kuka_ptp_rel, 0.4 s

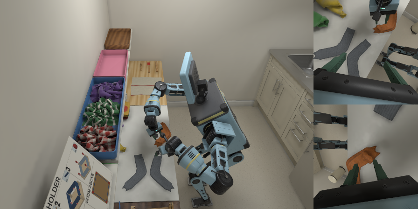R joints 133 0 -104 83 115 -91 -36, 432 30 82, -27 -18 -95, 86 39 -32, 43. L joints 139 84 -86 128 116 -77 -24, 401 290 211, 17 -48 -86, -94 -35 1, 110. Torso joints 315. Base. Camera 518 1239 1348, -5 -78 -62, -100 5 2

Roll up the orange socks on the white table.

R: PTP_REL {A1 1.96, A2 3.01, A3 -0.87, A4 5.06, A5 -0.58, A6 6.46, A7 16.87}
R: GRIP(45.7)
